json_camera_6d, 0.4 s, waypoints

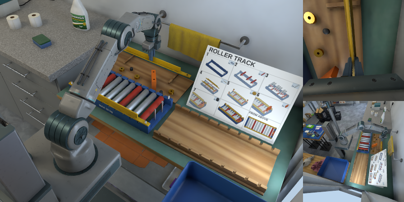R 2 -234 1421, 1 68 73, 56 -61 56, 6. Base. Camera 912, 1 -71 -70
{"arm": {"position": [0.002, -0.234, 1.421], "rotation": [-0.827, -0.408, 0.387, 0.562, -0.609, 0.559], "gripper": 0.006}, "base": [0.000, 0.000, 0.000]}

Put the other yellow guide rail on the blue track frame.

{"arm": {"position": [-0.048, -0.203, 1.342], "rotation": [-0.826, -0.410, 0.386, 0.563, -0.592, 0.577], "gripper": 0.000}, "base": [0.000, 0.000, 0.000]}
